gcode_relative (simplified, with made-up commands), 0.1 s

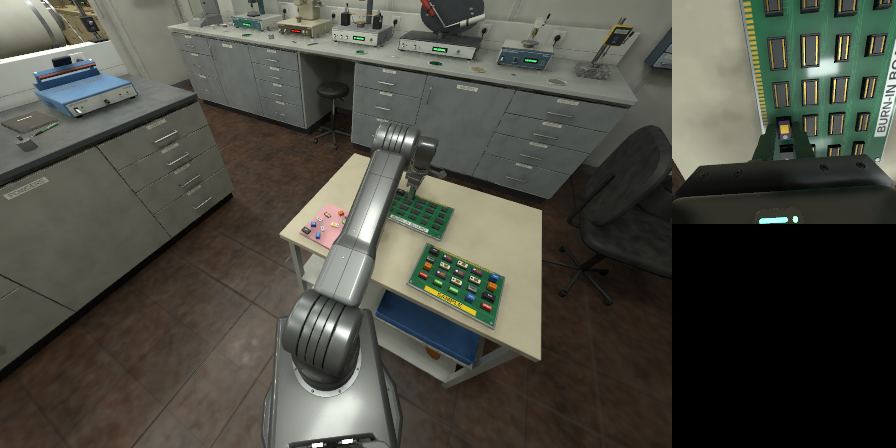R 670 -410 35, 0 0 -100, -79 61 0, 24. Base. Camera -89 -9 737, 66 -6 -75, -9 -100 0

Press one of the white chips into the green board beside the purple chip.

G91 G1 X0.0 Y0.0 Z0.0 A0.0 B0.0 C0.0 S28.7
